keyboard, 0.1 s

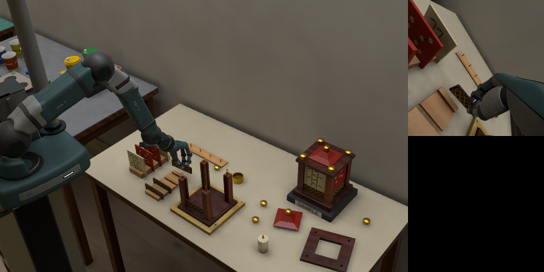R -164 1284 1579, 18 97 -15, 62 0 78, 3, tips 15 37 124, 24 54 126, 6 55 126. Base. Camera 1361, -4 59 81, 100 7 0

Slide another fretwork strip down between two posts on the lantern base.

> w1 x3 B 21 0 1.8
